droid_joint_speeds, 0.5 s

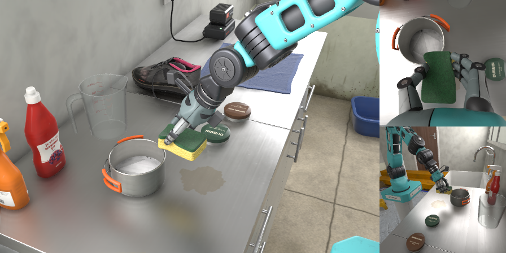R joints 20 20 121 -9 7 77, 511 -127 127, 54 -3 -84, -5 -100 0, 42, tips 0 -33 122, 19 21 124, 0 24 124, -19 24 123. Camera 213 484 619, 33 -75 -58, -92 -40 0

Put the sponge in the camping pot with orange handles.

[-0.25, 0.06, -0.14, 0.20, 0.05, 0.29, 0.75, 0.000, 0.000, 0.000, 0.000, 0.000, 0.000, 0.000, 0.000, 0.000, 0.000, 0.000, 0.000]
